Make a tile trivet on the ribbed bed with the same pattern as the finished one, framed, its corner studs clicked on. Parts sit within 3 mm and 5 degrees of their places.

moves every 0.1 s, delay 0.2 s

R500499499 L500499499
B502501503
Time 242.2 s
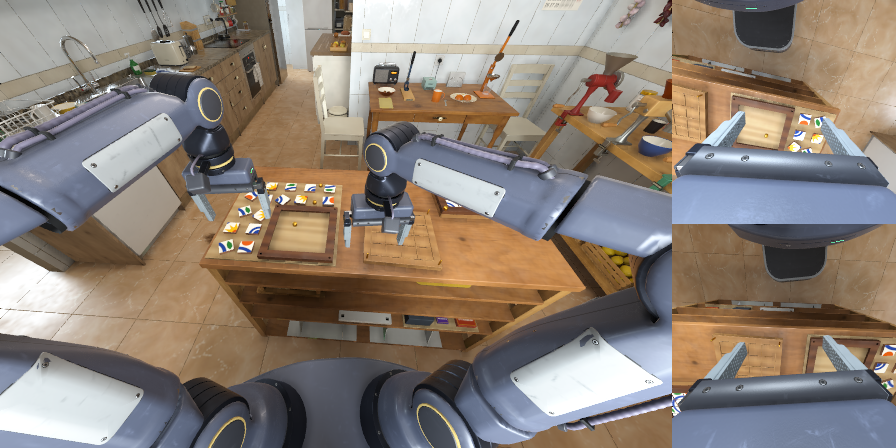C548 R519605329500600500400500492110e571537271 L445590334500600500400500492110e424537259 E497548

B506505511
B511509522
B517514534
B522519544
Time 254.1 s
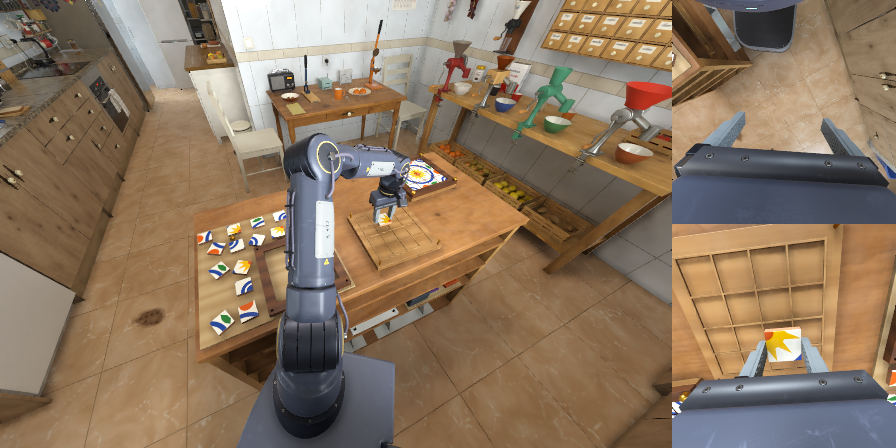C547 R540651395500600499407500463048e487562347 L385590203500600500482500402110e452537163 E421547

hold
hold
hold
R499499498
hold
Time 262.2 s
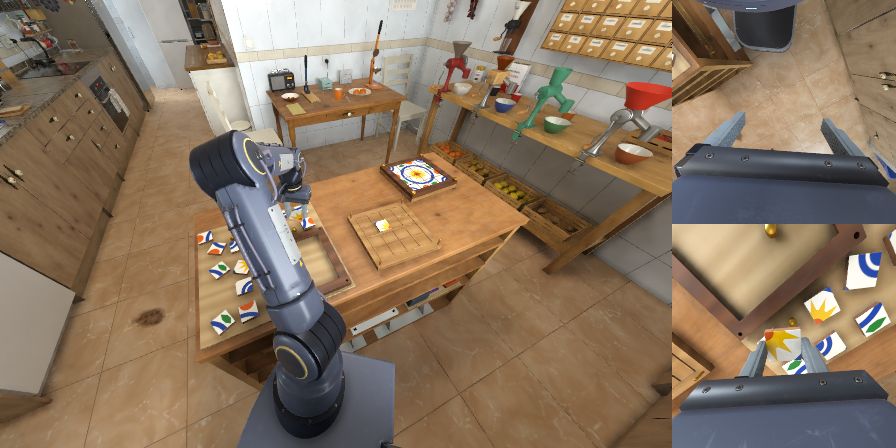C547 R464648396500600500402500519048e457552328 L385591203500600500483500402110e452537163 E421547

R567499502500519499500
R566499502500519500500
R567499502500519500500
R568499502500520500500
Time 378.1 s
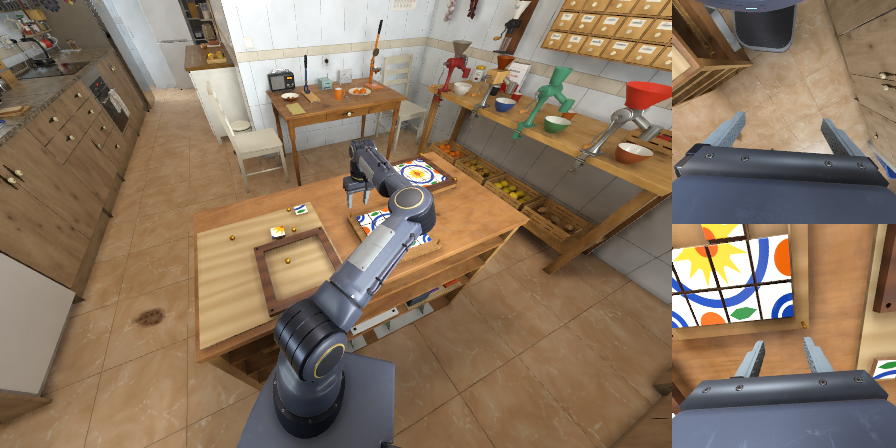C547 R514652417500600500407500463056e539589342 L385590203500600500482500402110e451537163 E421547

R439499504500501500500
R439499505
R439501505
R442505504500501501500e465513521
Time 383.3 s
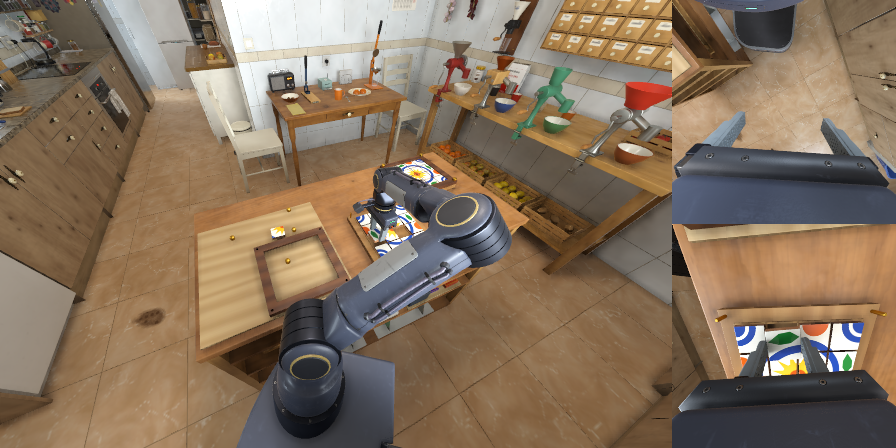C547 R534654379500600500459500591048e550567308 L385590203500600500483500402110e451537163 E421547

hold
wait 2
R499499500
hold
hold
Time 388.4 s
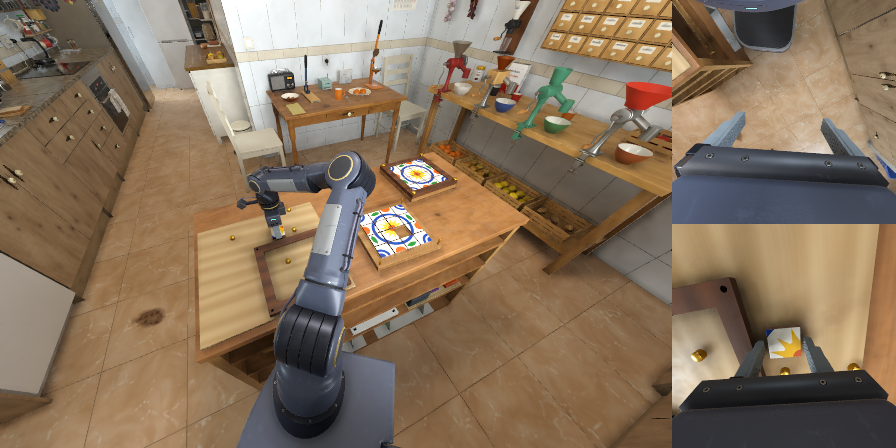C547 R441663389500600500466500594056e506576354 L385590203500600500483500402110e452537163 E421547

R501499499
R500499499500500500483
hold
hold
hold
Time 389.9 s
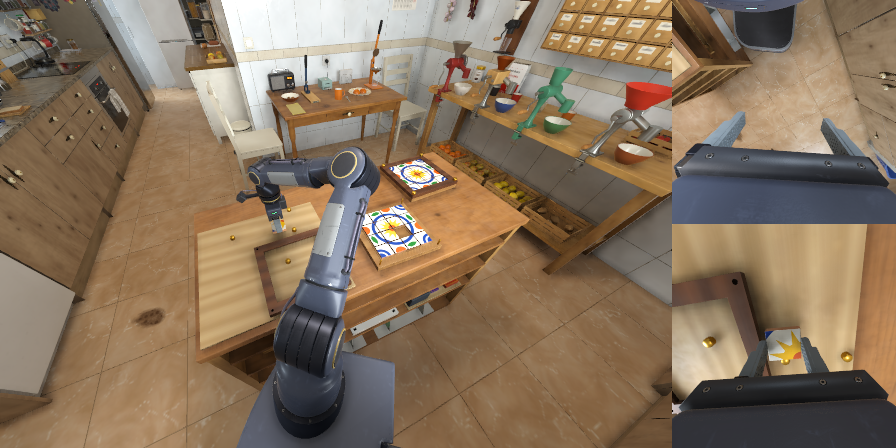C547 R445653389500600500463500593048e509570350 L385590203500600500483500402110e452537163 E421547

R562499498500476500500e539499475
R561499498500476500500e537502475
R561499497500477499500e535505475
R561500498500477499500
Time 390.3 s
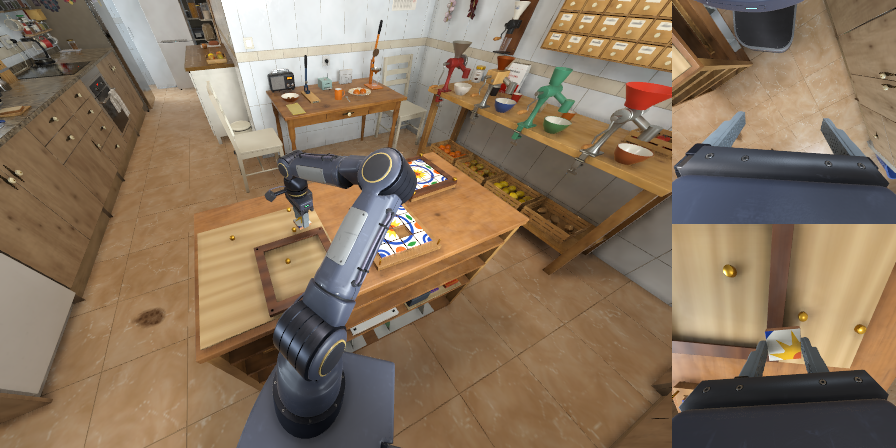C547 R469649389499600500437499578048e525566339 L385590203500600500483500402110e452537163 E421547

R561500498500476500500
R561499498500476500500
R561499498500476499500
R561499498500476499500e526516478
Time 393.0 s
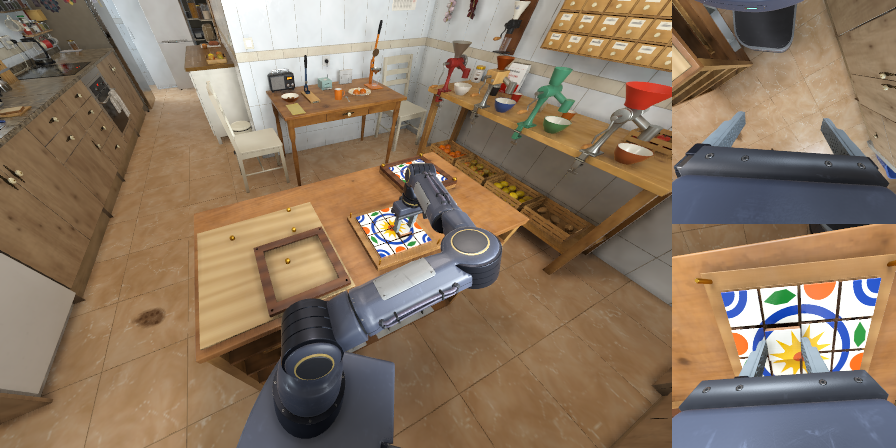C547 R559657389500600500408500461048e561589311 L385590203500600500483500402110e451537163 E421547

R500504499500500500508
hold
hold
hold
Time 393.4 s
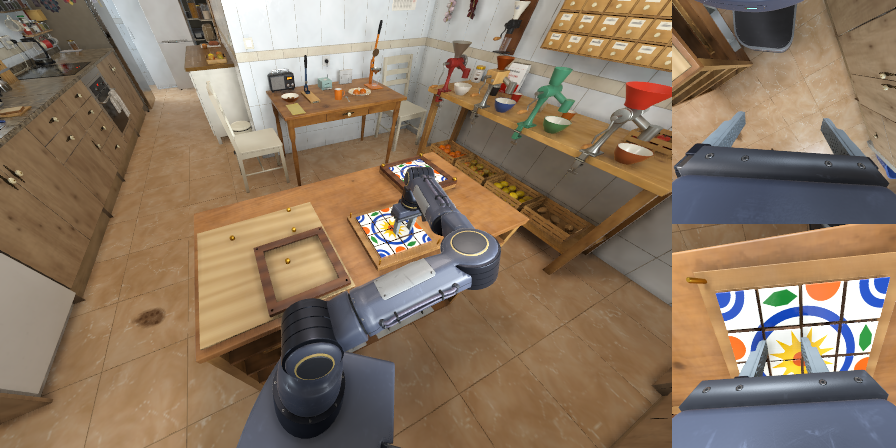C547 R559659389500600500408500461048e562591312 L385590203500600500483500402110e451537163 E421547

hold
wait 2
R493487497
R484476494500500500484
R469479487e497484491
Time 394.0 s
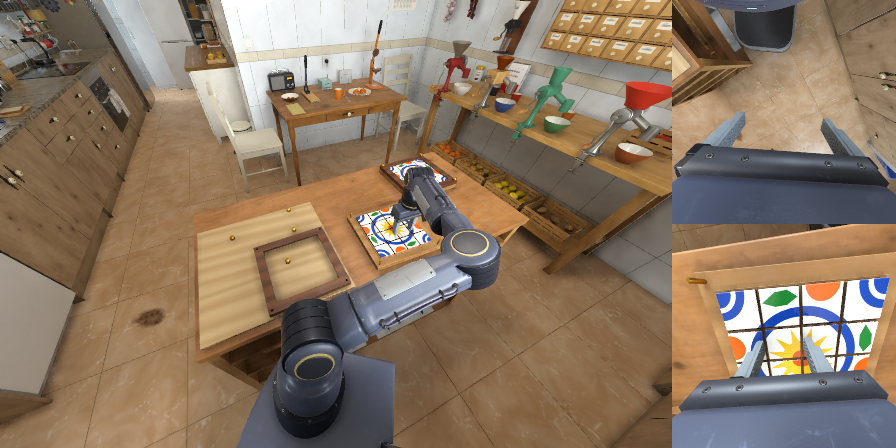C547 R558659389500600500408500461056e562591312 L385590203500600500483500402110e451537163 E421547

R456490481e498487489
R449496479500499500500
R448498479
R448499479499499501500
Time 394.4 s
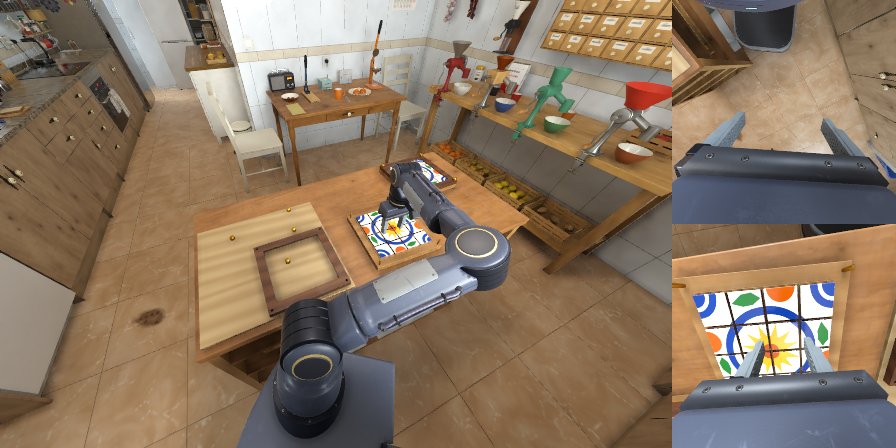C547 R544652383501600500408501461053e560584308 L385590203500600500483500402110e451537163 E421547

R449500480e495490501
R449500479500499501500e494491504
R448499479500498500500e493490506
R448499479
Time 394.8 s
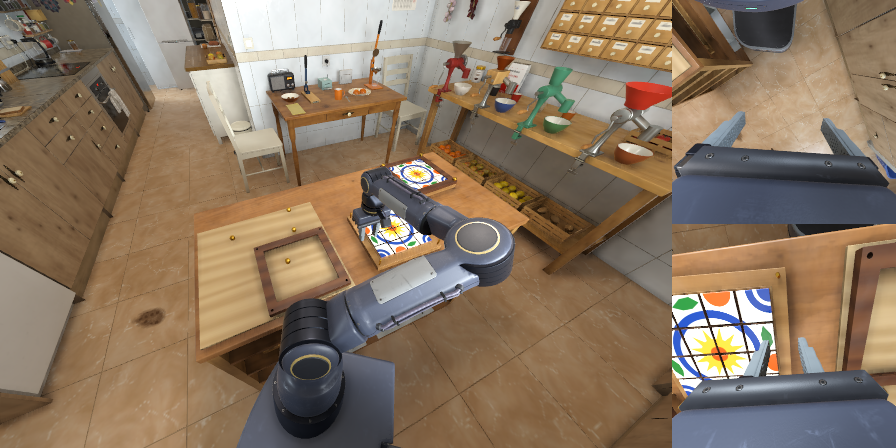C547 R522652374500600500408500460040e558578306 L385590203500600500482500402110e451537163 E421547

R451500481500499501500
R458501483500499501500
R468501486
R481500492
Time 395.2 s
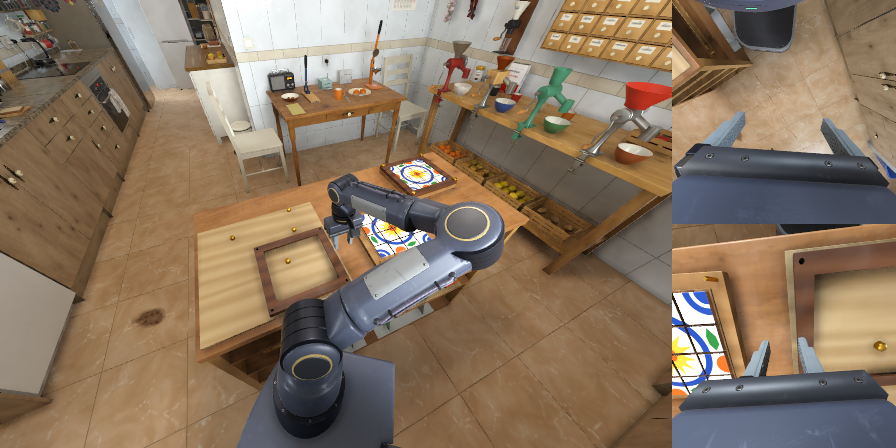C547 R501652365501600500409501458040e553573310 L385590203500600500483500402110e452537163 E421547

hold
hold
hold
hold
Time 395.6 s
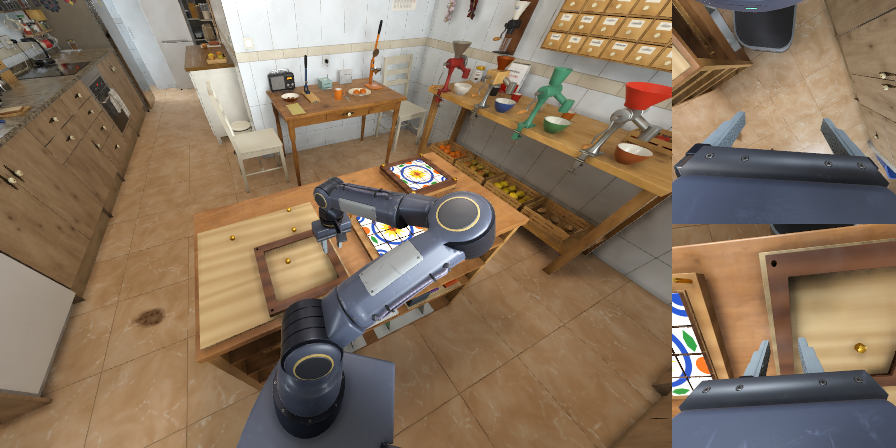C547 R494653363500600500409500458040e550570313 L385590203500600500483500402110e452537163 E421547

hold
R501500500e503504501
hold
hold
hold
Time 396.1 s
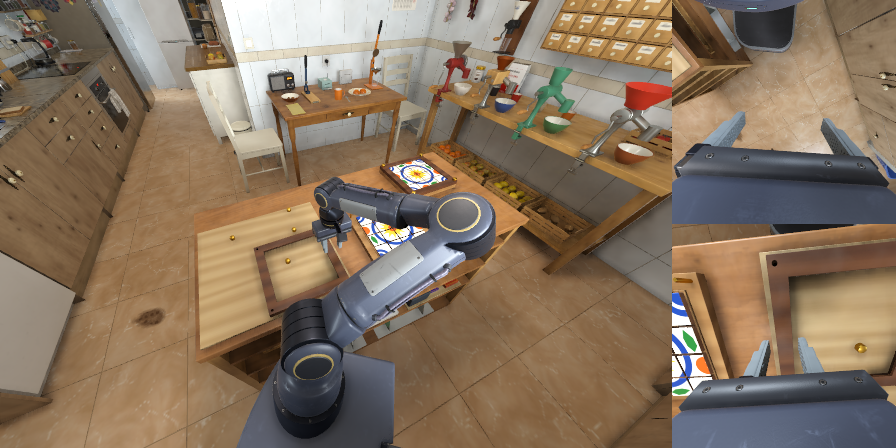C547 R494653363500600500409500458040e551571314 L385590203500600500483500402110e452537163 E421547

R500515499
R500529499
R500526499
R500516499
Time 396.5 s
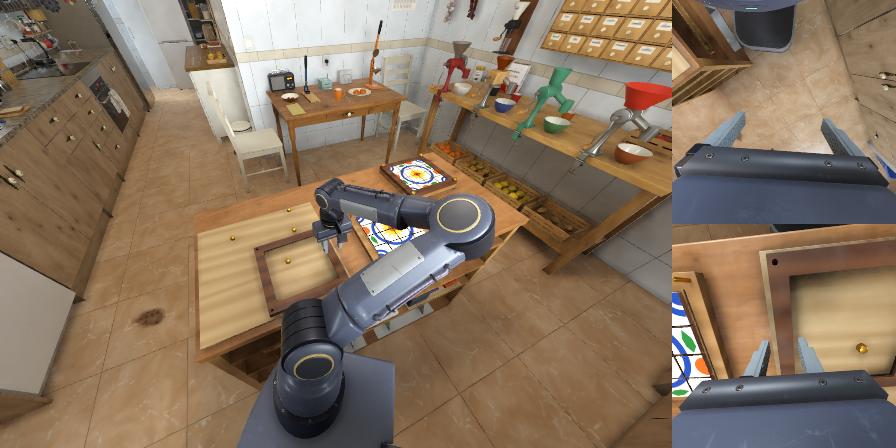C547 R494655363500600500409500458040e551572315 L385591203500600500483500402110e452537163 E421547

R500507499
R500502499
hold
R500500499500500500478
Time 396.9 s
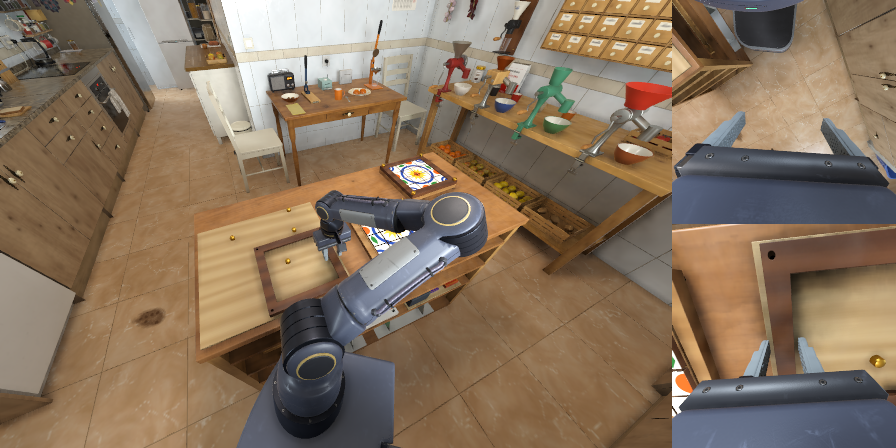C547 R494664363500600500409500458040e551574318 L385591203500600500483500402110e452537163 E421547

hold
hold
hold
hold
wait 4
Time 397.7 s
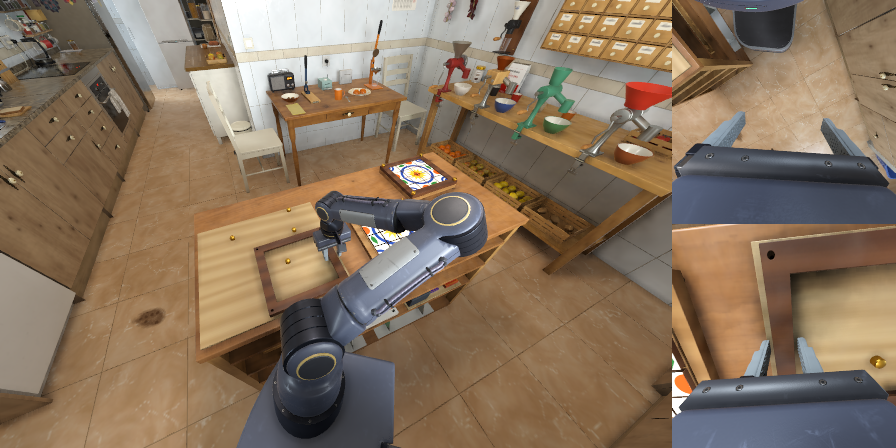C547 R494664362500600500409500458031e551575318 L385591203500600500483500402110e452537163 E421547

hold
R501488500e502499495
R501476500e501495490
R506466502e502492483
R513461505e503492480
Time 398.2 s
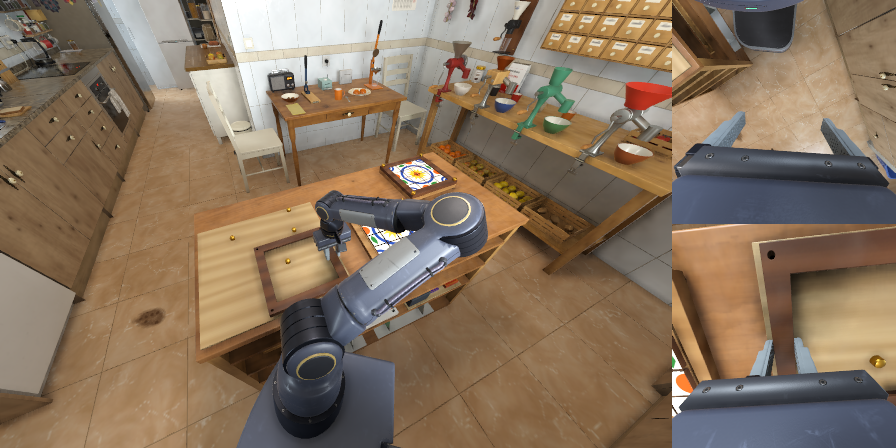C547 R494662363501600500409501458028e551574317 L385591203500600500483500402110e452537163 E421547

R526468511e507498481
R538481516e510506485
R546491519500501501500
R547497520
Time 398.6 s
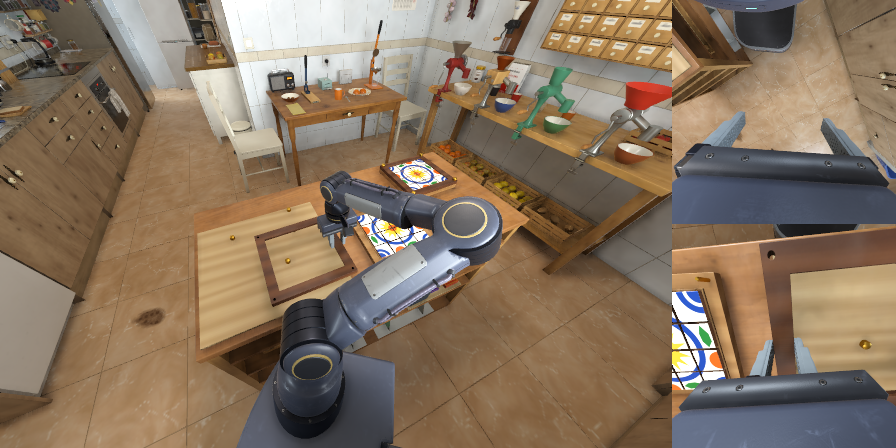C547 R500648365501600500410501457028e552571310 L385590203500600500482500402110e452537163 E421547

R546500520
R546500520500501500500e508513500
R547499520e508515502
R547499520500501501500
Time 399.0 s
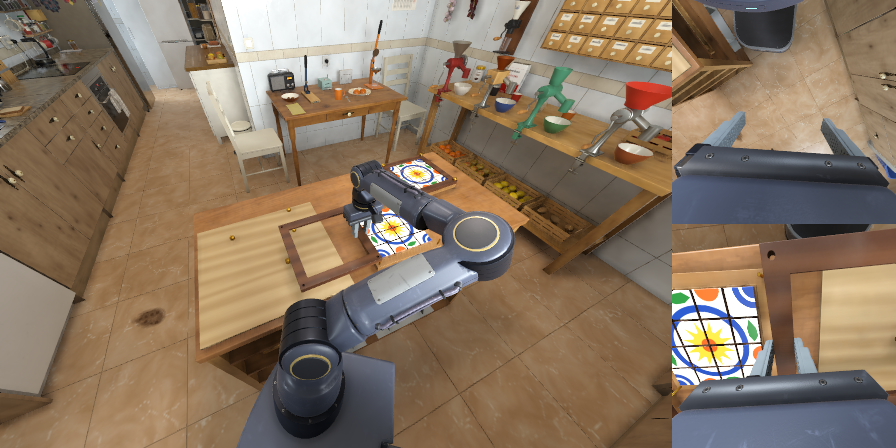C547 R520646374500600500409500458028e556575306 L385590203500600500483500402110e451537163 E421547

R546499520
R546499521500502500500
R545499520
R546499520
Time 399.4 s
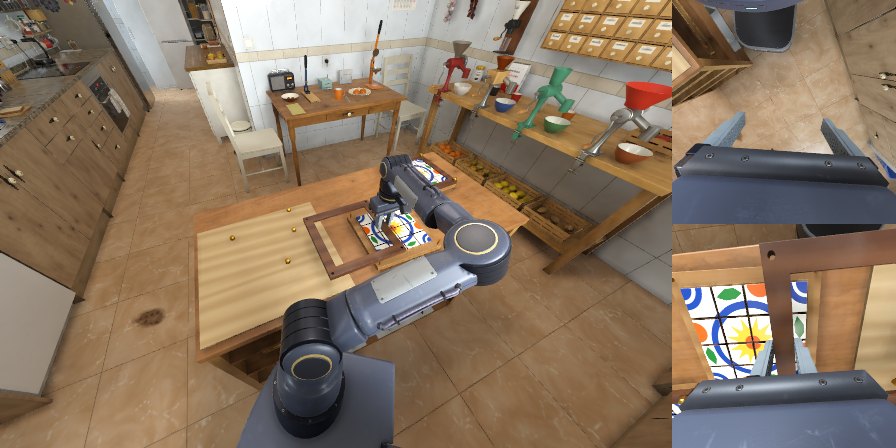C547 R540646384500600499409499459028e559581308 L385590203500600500483500402110e451537163 E421547

R547499520501501501500
R546499521
R543500520
R538503518500501500500
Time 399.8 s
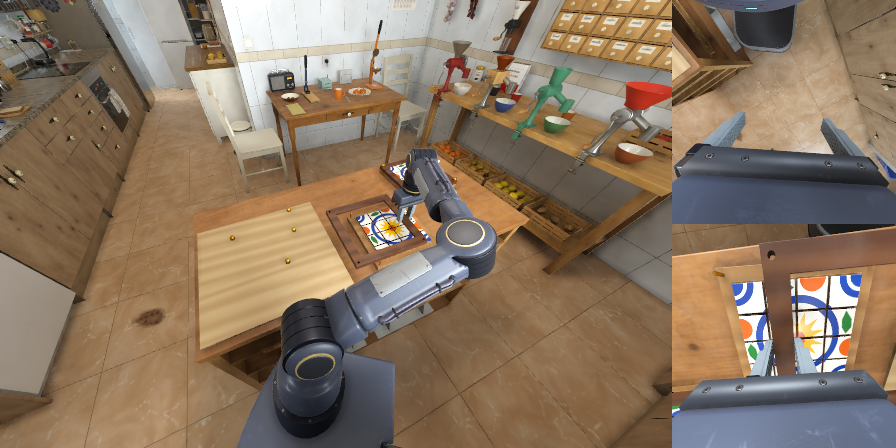C547 R560646393500600499408499460028e558587315 L385590203500600500483500402110e451537163 E421547

R528508512
R515510507
R506507502
R501501500
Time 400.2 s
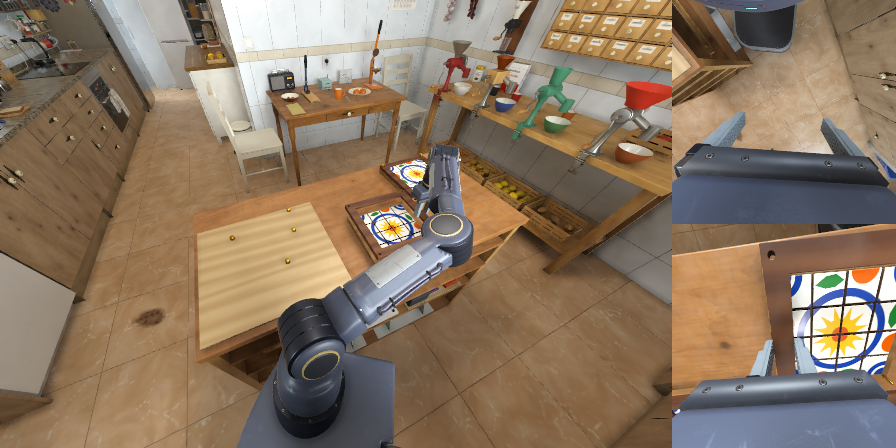C547 R576649400500600499408499461028e555593325 L385590203500600500483500402110e451537163 E421547

hold
hold
hold
hold
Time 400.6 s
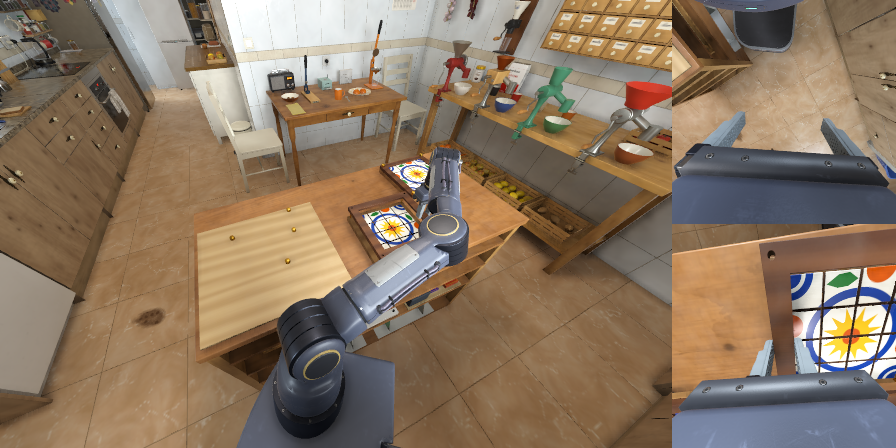C547 R578651401500600500408500461028e555595327 L385590203500600500483500402110e451537163 E421547

R498498499500500502500
hold
R498498498
hold
hold
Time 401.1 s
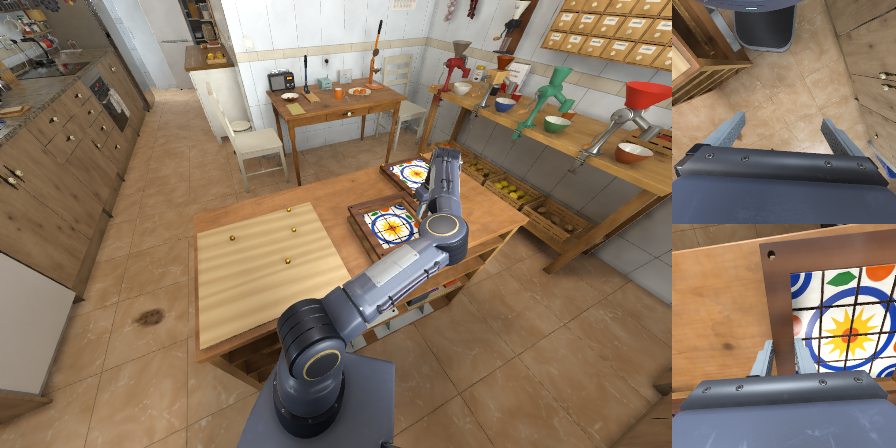C547 R578651401499600500408499461028e555595327 L385590203500600500483500402110e451537163 E421547

hold
R499502499
R500505499
R500507499
R499506499
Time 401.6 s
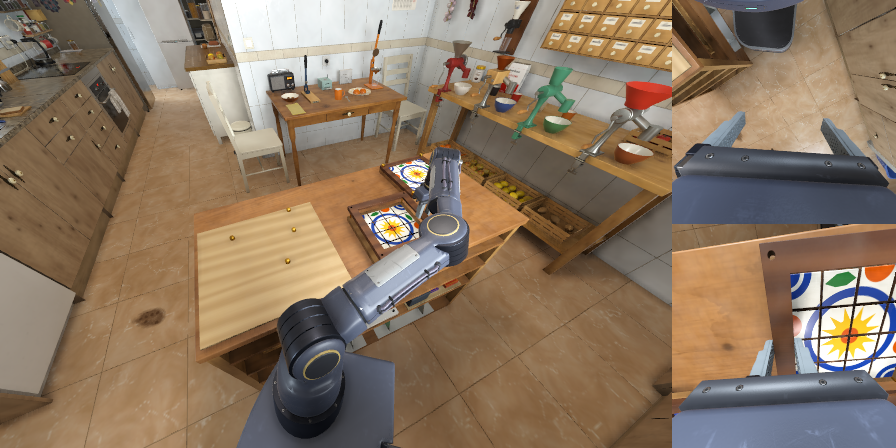C547 R578651401499600500408499461028e555595327 L385590203500600500483500402110e451537163 E421547

R499505498
R499504498
R499502499
R499500499
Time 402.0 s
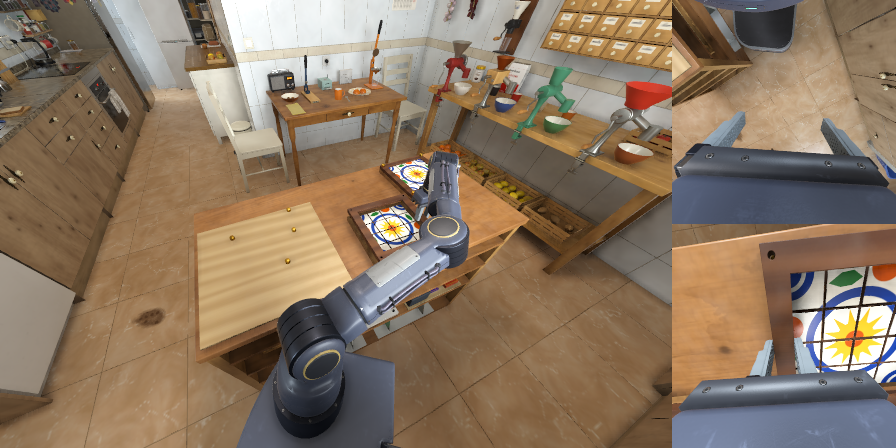C547 R578654401500600500408499461028e556597326 L385590203500600500483500402110e451537163 E421547

hold
hold
R499503499
R499507499
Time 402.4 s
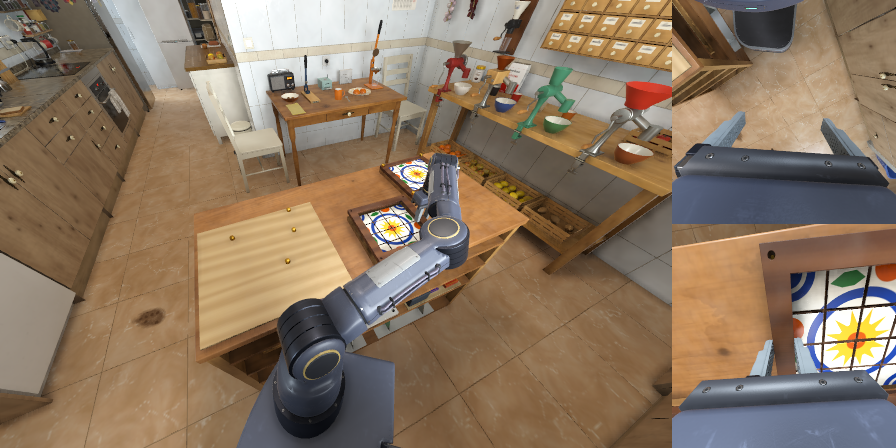C547 R578656401499600500408499461028e556597326 L385590203500600500483500402110e451537163 E421547

R499508499
R499506499500500500510
R499504498500501500507
hold
